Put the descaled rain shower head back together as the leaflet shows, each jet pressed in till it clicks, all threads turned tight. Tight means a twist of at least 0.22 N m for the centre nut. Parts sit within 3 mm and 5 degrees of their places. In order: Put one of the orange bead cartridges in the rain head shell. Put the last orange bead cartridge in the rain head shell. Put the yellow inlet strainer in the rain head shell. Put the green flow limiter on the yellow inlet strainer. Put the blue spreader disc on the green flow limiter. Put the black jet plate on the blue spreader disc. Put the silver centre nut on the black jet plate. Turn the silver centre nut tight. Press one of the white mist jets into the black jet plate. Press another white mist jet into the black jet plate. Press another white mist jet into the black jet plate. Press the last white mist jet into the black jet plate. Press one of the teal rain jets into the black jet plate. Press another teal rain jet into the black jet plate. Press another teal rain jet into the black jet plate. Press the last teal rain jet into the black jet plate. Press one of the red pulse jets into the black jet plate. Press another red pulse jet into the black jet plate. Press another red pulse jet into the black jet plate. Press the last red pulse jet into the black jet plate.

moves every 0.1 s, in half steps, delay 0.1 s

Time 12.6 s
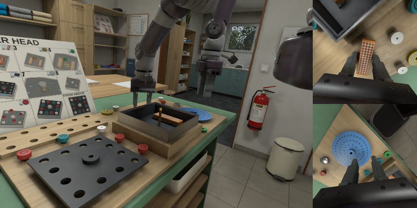C517 R549540415500600500531500405035e569416408 L490564422500600500400500490042e521464377

hold
hold
L501492498
L501466498
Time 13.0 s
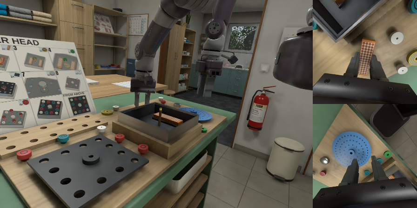C517 R549540415500600500531500405035e569416408 L490564422501600500400500490029e521464377

L501434496
L504398495500498500500
L506378483500492500500
L513392445500476500500
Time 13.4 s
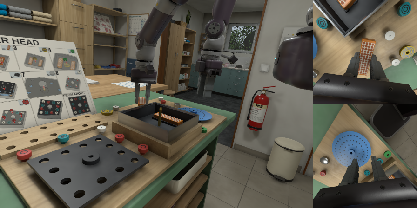C517 R549540415500600500531500405035e569416408 L490555422500600500400500490029e522452376

L523420406498458499500
L527450380498446499500
L530472368499440497500
L531490365499438497500
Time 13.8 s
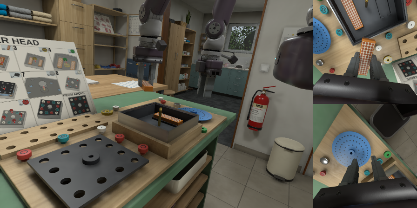C517 R549540415500600500531500405035e569416408 L494534405499600501407500464029e524428365

L530504366496440499500
L528528378496444499500
L525550394498452499500
L517556434498470499500
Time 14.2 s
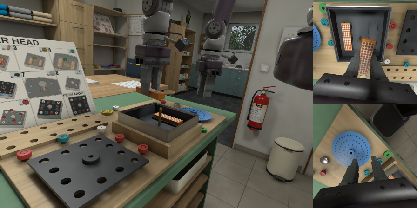C517 R549540415500600500531500405035e569416408 L499535378500600501431500428029e524418353

L507550473
L502538494
L503524499
hold
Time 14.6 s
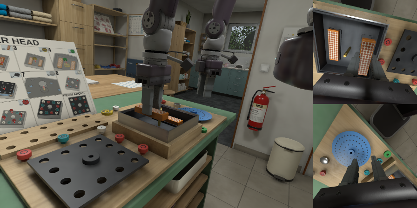C517 R549540415500600500530500405035e569416408 L501546369501600500441500419029e520424352

L503500499
hold
hold
L499518502
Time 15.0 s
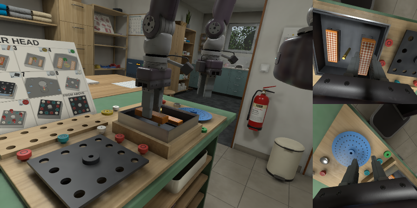C517 R549540415500600500531500405035e569416408 L501548369500600500441500419029e519425353

L499536504502500501500
L501536503
L502526501
L503518499500502500500
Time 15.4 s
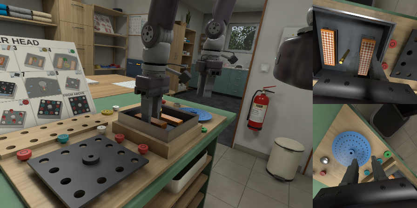C517 R549540415500600500531500405035e569416408 L501554370500600500441501419029e517430355

L503512499
L503510499
L503508499
hold
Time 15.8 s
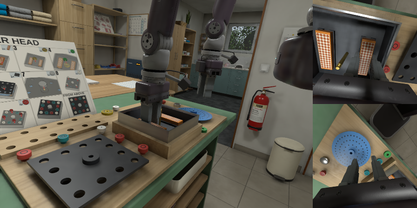C517 R549540415500600500531500405035e569416408 L501557370500600500440501420029e516433356

hold
L501500498500500500510
L501500498500500500506
hold
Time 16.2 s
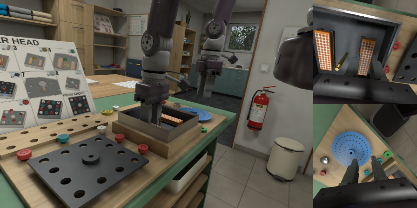C517 R549540415500600500531500405035e569416408 L501558370500600500440501420039e516434356

hold
R500506483 L502484501
R500518453 L503460499
R496534420 L503428499
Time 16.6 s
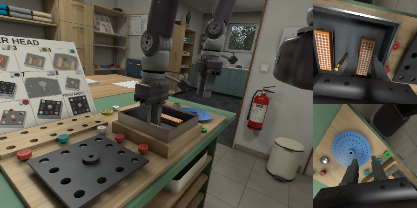C517 R549541415500600500530500405035e568417407 L501558370501600500440501420035e516433355

R497546395 L501400498
R497550401 L485402514502506501516
R498546434 L457426542504518501500
R499532468 L434464568506526502500
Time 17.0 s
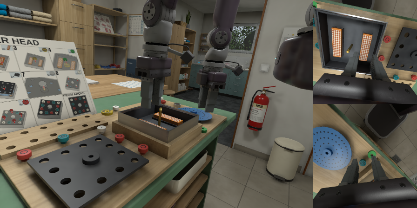C517 R548549398500600500531500405035e560424394 L501541370500600501440501420035e522419350

R500516489 L421504580508532503500
L418528583507534505500
L418538581508534507500
L419540580508534507500
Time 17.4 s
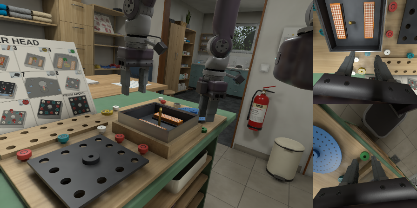C517 R547555391500600500531500405035e557428391 L486536385499600505425503434051e517426355

L420542578508534507500
L423544575509532510500
L427546574509530510500
L443542558508524507500
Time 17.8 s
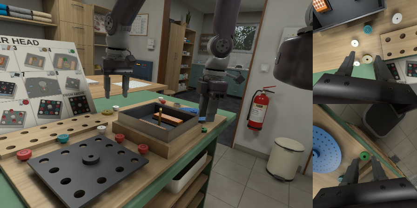C517 R547555391500600500531500405035e558428391 L469545402498599510411503455051e509446362

L466540537504516506500
L484528516
L496512505503502503500
hold
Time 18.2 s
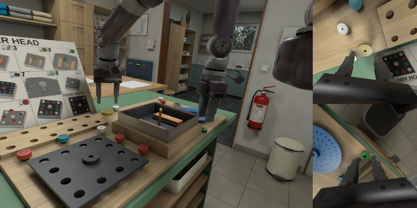C517 R547555391500600500530500405035e558428391 L458555413496599514405501469051e506465364

hold
hold
hold
hold
L504498501
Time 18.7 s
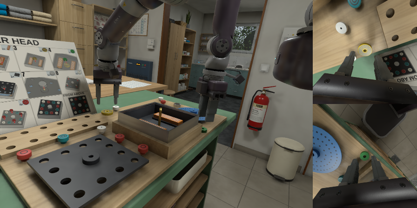C517 R547555391500600500531500405035e558428391 L458555413495599515405500469051e506465364

hold
hold
hold
L503520499
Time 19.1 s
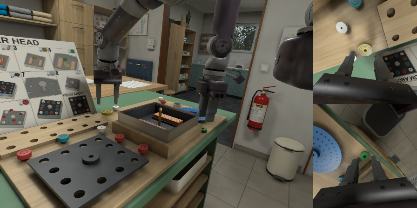C517 R547555391500600500531500405035e558428391 L458555414495599515405500469051e506465364

L504542501
L502542501
L503532499
L503518499
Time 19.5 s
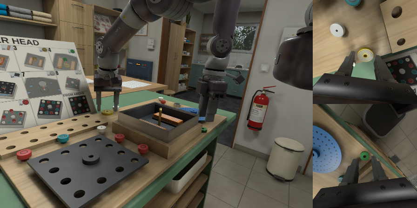C517 R547555391500600500531500405035e558428391 L458563414496599515405500469051e506473364

L503510499
hold
L503500499500500500480
hold
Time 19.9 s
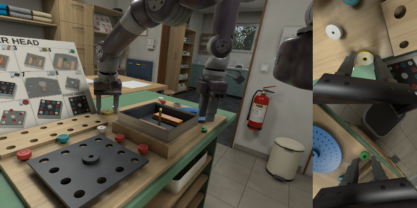C517 R547555391500600500531500405035e557428391 L458565414495599515405500469051e506476364

hold
hold
L503494499
L503472499
L508446496500502500500
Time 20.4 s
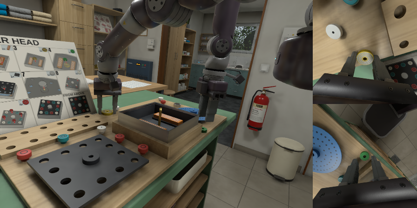C517 R547555391500600500531500405035e557428391 L458565414496599515405500469043e506476364

L527424484500510500500
L554416468498518499500
L579426451498526499500
L593448442496532499500
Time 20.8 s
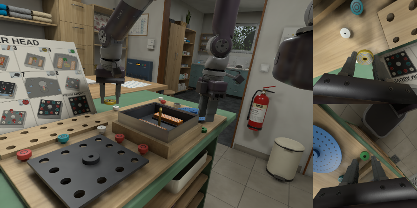C517 R547555391500600500531500405035e557428391 L463551411496599516403500476043e508454363

L599464437497534497500
L601472436499534497500
L604478435499536497500
L604480435499536497500
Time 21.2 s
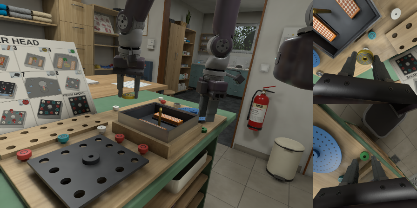C517 R547555391500600500531500405035e557428391 L483543397499599516400499499043e515432358

L599480437499536497500
L590484445498532499500
L568494458501524498500
L544506473501514498500
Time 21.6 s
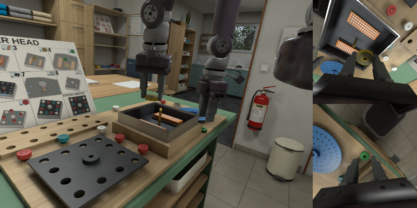C517 R547555391500600500531500405035e557428391 L503539384503599515403499525043e525421351

L522514486
L508516496500502500500
L502510501500502500500
hold
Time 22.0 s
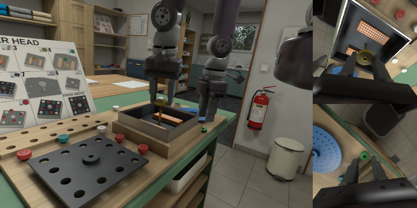C517 R547555391500600500531500405035e557428391 L508541380505599515405500531043e526422350

hold
hold
L503500499
L502506501
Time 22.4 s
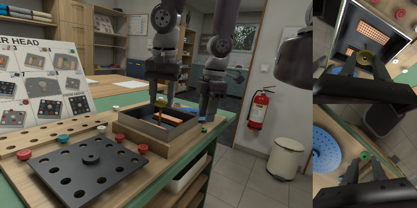C517 R547555391500600500531500405035e557428391 L508542380505599515405500531043e526422350

L502508501
L502508501
L503506499
L503506499
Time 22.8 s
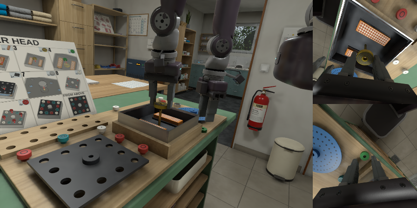C517 R547555391500600500531500405035e557428391 L508543381505599515405500531043e526423351

L503508499
L502508501
L502506501
L503506499
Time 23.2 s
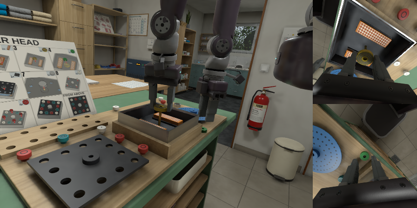C517 R547555391500600500531500405035e557428391 L508545380505599515405500531043e525425352

L503506499
hold
hold
hold
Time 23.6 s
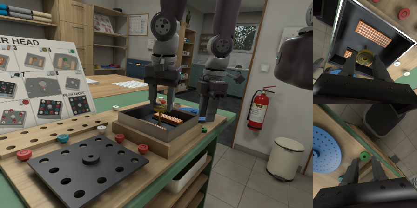C517 R547555391500600500531500405035e557428391 L508546381505599515405500531043e525426352

L503502499
L503498499
L503494497
hold
L503498499
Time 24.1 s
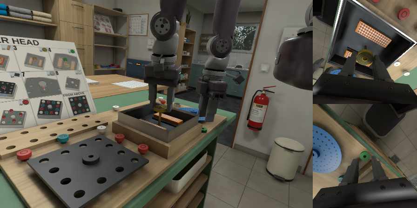C517 R547555391500600500531500405035e557428391 L508546380505599515405500531043e525425351

L502504501
L502508501
hold
hold
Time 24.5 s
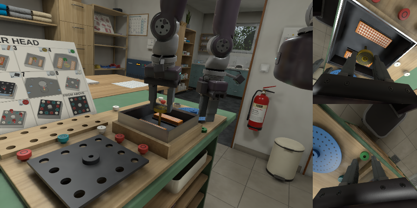C517 R547555391500600500531500405035e557428391 L508547380505599515405500531043e525426352

hold
R506506502 L503520499e488518509
R507514505 L501542498e484534516
R505526504 L501550498
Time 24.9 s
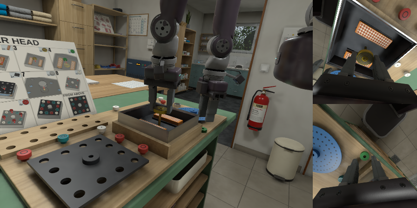C517 R548555391500600500531500405035e557429391 L508548380505599515405500531043e524427353

R504534501 L502546501
R503534499 L503532499
R503534499 L503518499
R503524499
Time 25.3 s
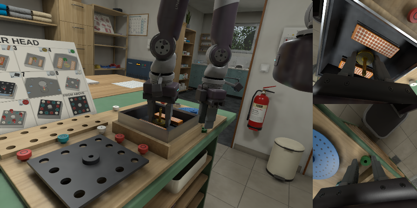C517 R548562392500600500530500405035e555435392 L508558380505599515405500531043e522436355

R503512499
hold
R502500501500500500482 L503500499500500500510
L503500499500500500506
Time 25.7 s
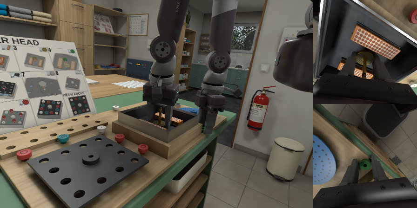C517 R548566392500600500531500405035e553439392 L508559380505599515405500531043e522437355

hold
hold
R501494498 L502494501
R501472498 L502472501
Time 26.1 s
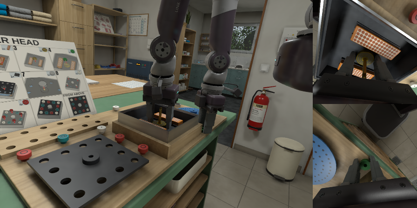C517 R548566392500600500531500405029e553439392 L508559380505599515405500531049e522437355

R502446501 L503446499
R500414500500498500500 L503414499
R493394495500496500500 L500396494500498500500
R461402484500486500500 L482406466496492501500
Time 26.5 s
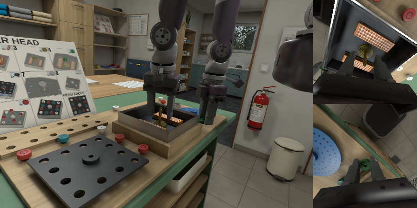C517 R548558392500600500531500405029e558428391 L508551380505599515405500531049e524427352

R426428474501476498500 L459436437492484499500
R397458468501468498500 L441474414490478499500
R385482466500466500500 L433504402490474499500
R389494465500466500500 L432522399490474499500
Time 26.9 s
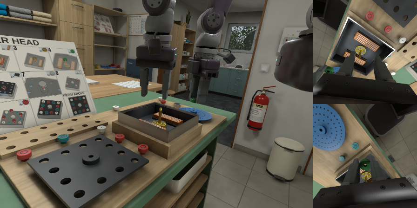C517 R537540389500600500543500410029e562418388 L502534372504599513403501524049e523415343

R401498467499468502500 L433528400489474500500
R430504475499476502500 L438532400489474502500
R459512485499486502500 L440532400490474503500
R481516493499494502500 L442532405490476503500
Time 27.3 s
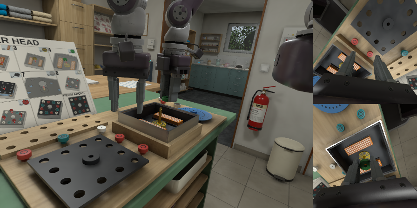C517 R512539381501600500564499423029e555426384 L485540348503600506400503502049e512420333

R496516499499498502500 L447534416490478503500
L464534441492484504500
R504502501 L480532465495490502500
L493518485
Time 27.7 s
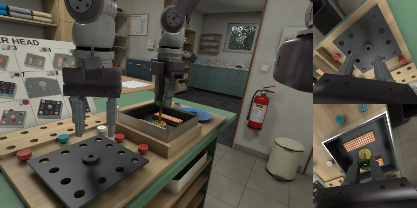C517 R510542380500600500567500425029e553430384 L474547332501600502401501487049e504427324

L499504496
hold
hold
hold
